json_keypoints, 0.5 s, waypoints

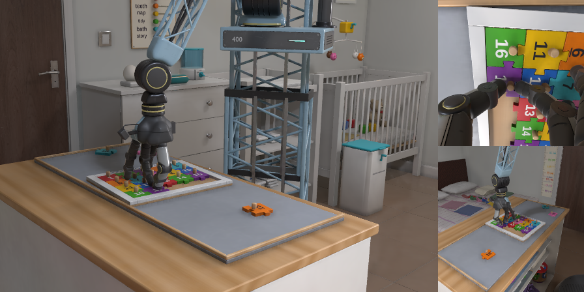R 702 -131 49, 0 0 -100, -58 -82 0, 11, tips 0 -19 176, 30 94 177, 0 16 178, -30 95 177. Base. Camera 1973 451 480, -93 -29 -24, -30 95 1
{"arm": {"points": [702.2, -130.9, 168.7, 711.0, -118.4, 48.6, 692.9, -144.0, 48.7], "thumb": [0.0, -18.8, 176.1], "index": [30.3, 94.3, 176.6], "middle": [0.0, 15.7, 178.2], "ring": [-30.3, 94.7, 176.6]}, "base": [0.0, 0.0, 0.000]}

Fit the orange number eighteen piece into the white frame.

{"arm": {"points": [702.2, -131.0, 168.8, 714.3, -113.7, 48.7, 689.5, -148.7, 48.8], "thumb": [0.0, -24.0, 176.1], "index": [30.3, 120.7, 160.2], "middle": [0.0, 22.0, 178.4], "ring": [-30.3, 121.4, 159.5]}, "base": [0.1, 0.0, 0.000]}
